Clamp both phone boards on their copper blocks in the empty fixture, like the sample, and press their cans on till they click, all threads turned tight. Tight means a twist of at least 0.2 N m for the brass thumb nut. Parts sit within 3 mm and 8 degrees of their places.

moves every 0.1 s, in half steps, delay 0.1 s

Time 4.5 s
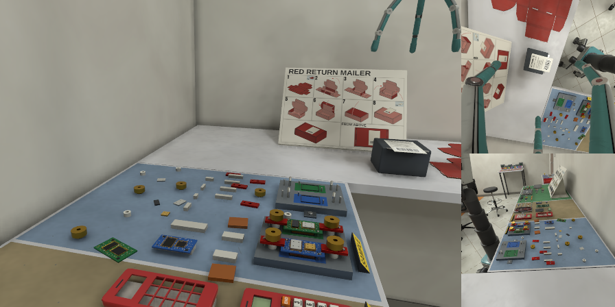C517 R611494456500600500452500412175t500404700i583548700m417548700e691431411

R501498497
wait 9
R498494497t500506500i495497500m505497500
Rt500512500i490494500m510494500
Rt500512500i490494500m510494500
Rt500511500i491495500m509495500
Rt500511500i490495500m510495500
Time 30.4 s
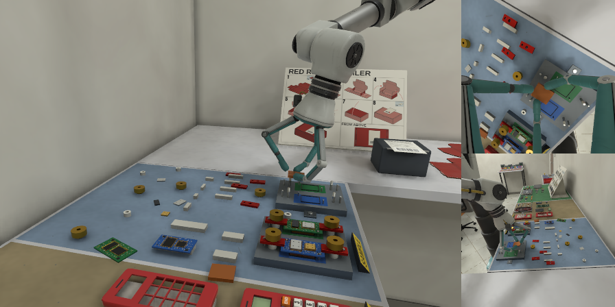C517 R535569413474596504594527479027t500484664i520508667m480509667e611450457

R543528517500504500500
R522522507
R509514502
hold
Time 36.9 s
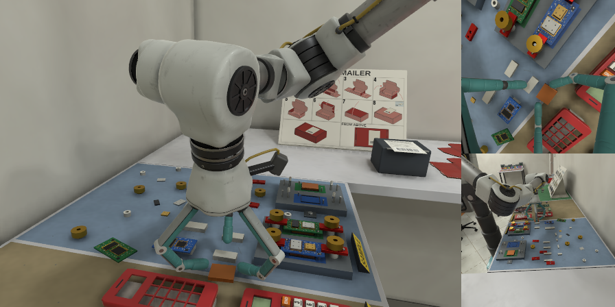C517 R497578350504596529488529405048t500470667i526515668m474515668e536505407

Rt500505500i495497500m505497500
R501500496t500501500i499499499m501499499
Rt500502499i496498498m504498498
R501500494t500504497i493496496m507497496
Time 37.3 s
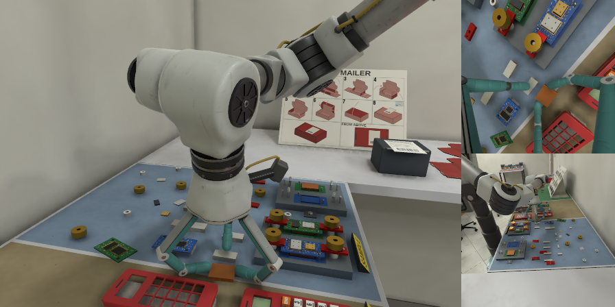C517 R497579350504595531488531406038t500476667i523512668m477512668e535505407

Rt500505497i492496496m508496496
R501498494
hold
R501496496
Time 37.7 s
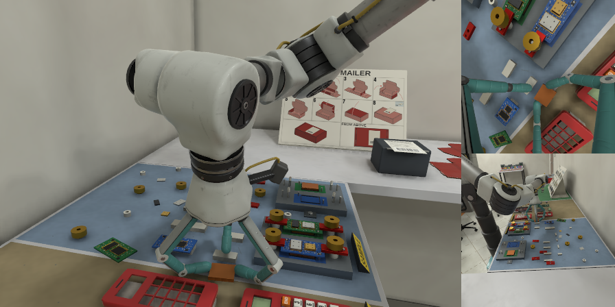C517 R497580350504595531488531406033t500481664i523510667m477510667e535505406

R501494496
R501490496
R502486498
R502480498
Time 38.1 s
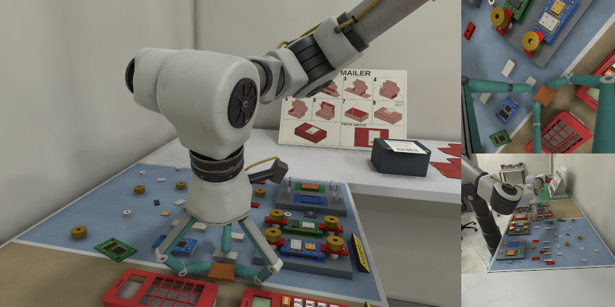C517 R496579349504595531488531406033t500481664i523510667m477510667e535505406

R502476498e492486508
R502474498e488478509
R502476498e484474510
R502478498e486474509
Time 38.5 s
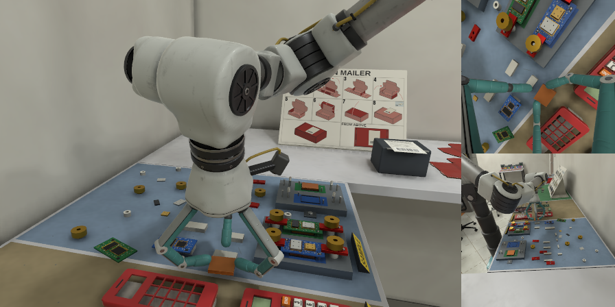C517 R497576349504595531488531406033t500481664i523510667m477510667e533503407

R502484498
R502490498
hold
hold
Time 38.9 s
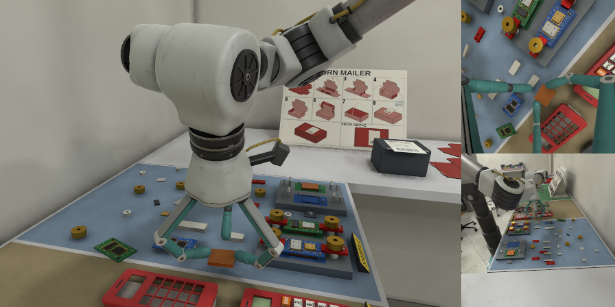C517 R496573349504595531488531406033t500481664i523510667m477510667e531500408

hold
R502492500
R505486503
R516472517
R532462534500502500500
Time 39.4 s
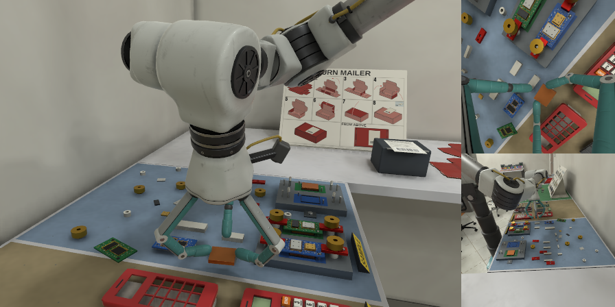C517 R497572350504595531488531406033t500481664i523510667m477510667e531500408

R552462558
R567470579502504500500
R576482591502506500500
R581490594
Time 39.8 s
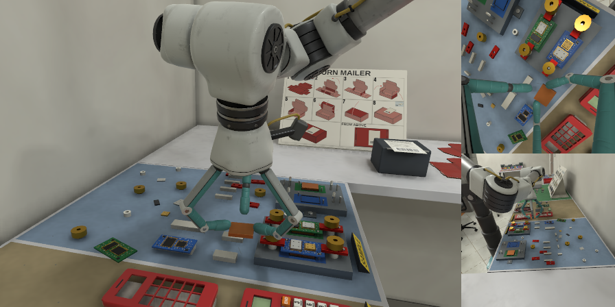C517 R505567360504595531486531406033t500481664i523510667m477510667e537497417

R581496596502506500500
R583496596
R583498596504506499500
R583498596
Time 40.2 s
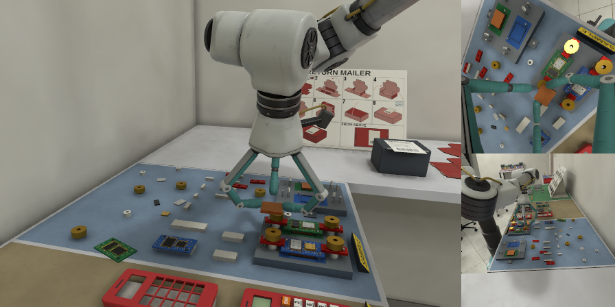C517 R520566378505595531483531407033t500481664i523510667m477510667e555492435

R581498596502506500500e604442579
R581498596502506500500
R578502591
R572508584502504500500
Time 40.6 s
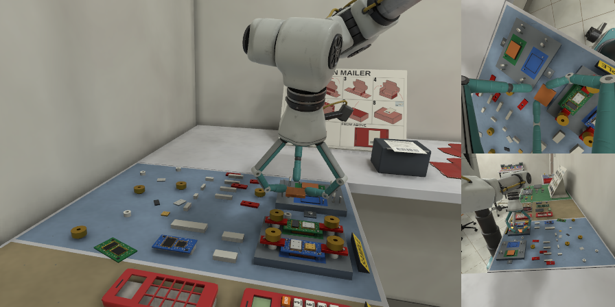C517 R533567395506595532480532407033t500481664i523510667m477510667e572483447

R558522567
R541532546
R524532525502502500500
R512524509
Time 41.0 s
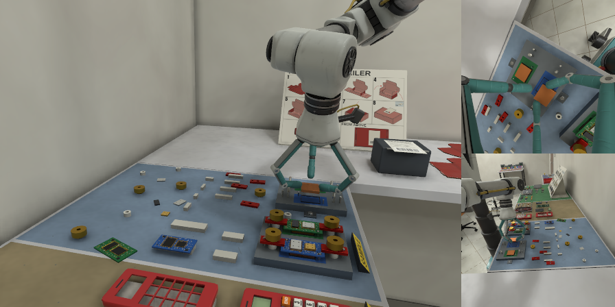C517 R541571404506594532480533408033t500481664i523510667m477510667e582478452

R504512501
hold
R502500498
R502500498
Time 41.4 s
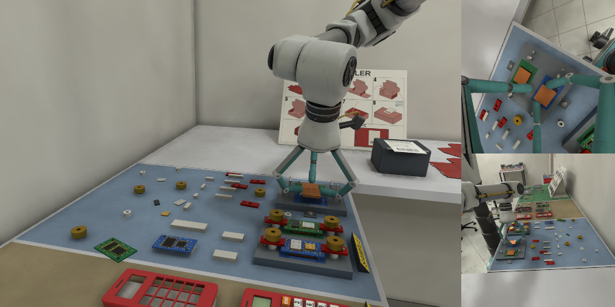C517 R542573405506594533479533408033t500481664i523510667m477510667e583478452

hold
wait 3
R502498498
R502500498
R502504498
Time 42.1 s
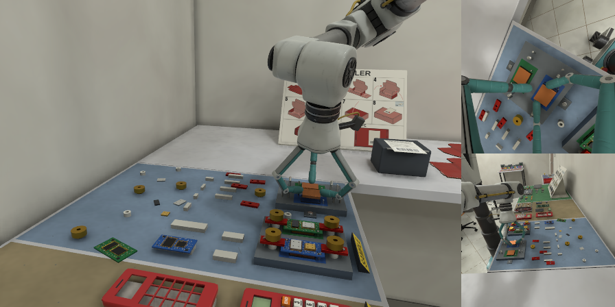C517 R542573405506594533479533408033t500481664i523510667m477510667e583478452

R502506498
R500506498
R500506498
R500506498
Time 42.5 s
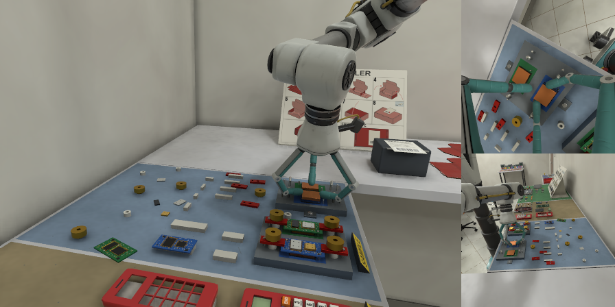C517 R542575405506594533479533408033t500481664i523510667m477510667e583479452

R502504498
R502502498
hold
hold
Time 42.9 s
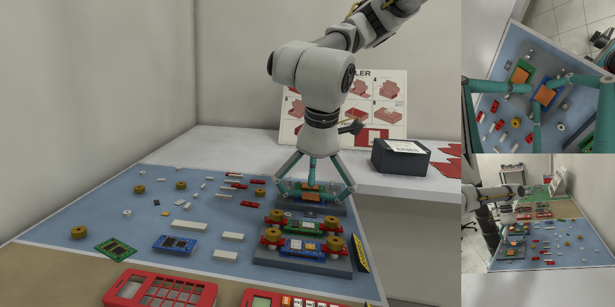C517 R542576405506594533479533408033t500481664i523510667m477510667e583479451

hold
Rt500499500i493499497m507499497
Rt500495502i497501499m504501499
Rt500491503i501504500m499504500
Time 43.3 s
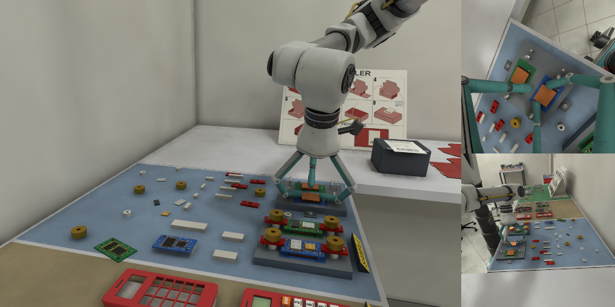C517 R542576405506594533479533408034t500480664i523510667m477510667e583479451

Rt500491503i503505501m498505501
Rm497504501
Ri503503501
R502496498
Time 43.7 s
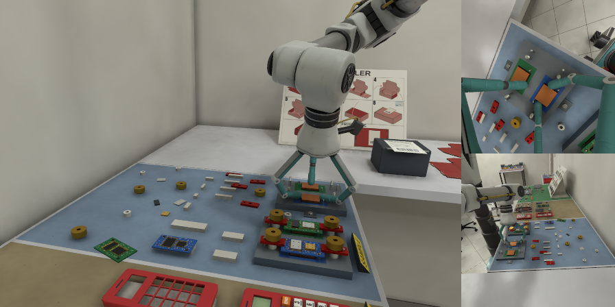C517 R542576405506594533479533408046t500471668i525514667m475515667e583479451

R502490498
R495474497500498498500t500506500i495497500m505497500
R485454495498496498500t500511500i490494500m510494500
R459442489495490497500t500503499i497498499m503498499
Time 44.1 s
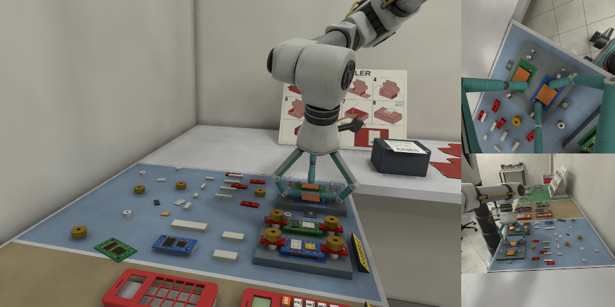C517 R541573405507594532480533408036t500476668i522513668m479513668e583478452

R427440484491484496500t500501500i499499500m501499500
R396452476488476494500t500503500i497498500m503498500e445492492
R375468475487472495500t500504499i496498499m504498499
R366482471485470495500t500501500i499499500m501499500
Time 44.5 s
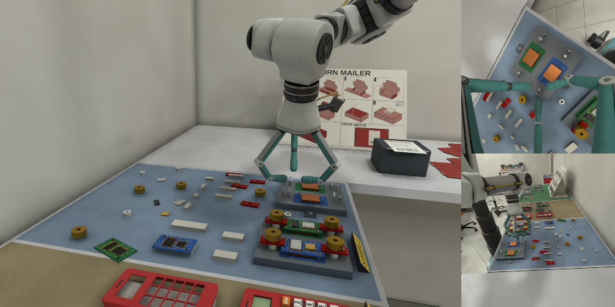C517 R529565402506596528489529405029t500479667i519511667m482510667e578477451

R362492470485468495500t500501500i499500500m501500500
R360494470483468498500t500503499i497498499m503498499
R360496470483466498500t500502500i498499500m501499500
R360496472484466500500t500501499i498499499m502499499
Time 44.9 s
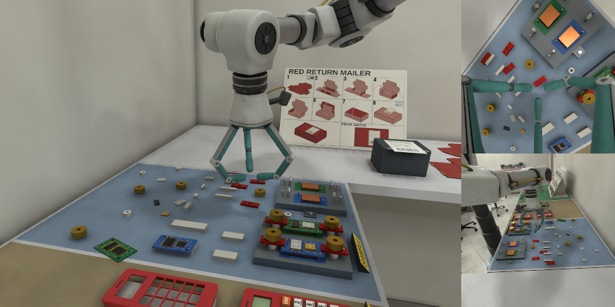C517 R503564397505598519510519402022t500482666i515509667m485509667e561480445

R360498470485466499500t500499501i501500501m499501501
R360496470486468501500
R360496470486468501500m499500501
R360496470484468502500
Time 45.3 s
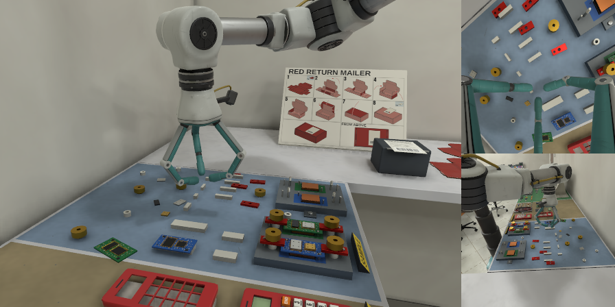C517 R482564392503599512526511404024t500481667i516509667m484509667e551482439

R362498472484466504500
R371506474486468503500
R386520477489472505500
R412536481491478504500
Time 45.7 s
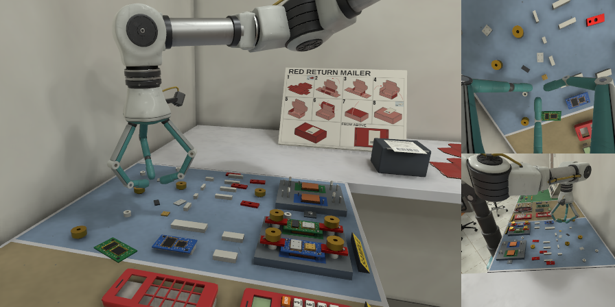C517 R459565387502600504544502410024t500481667i516509667m484509667e537482428

R442552487495486503500
R467552491497492503500
R485540495
R495524497
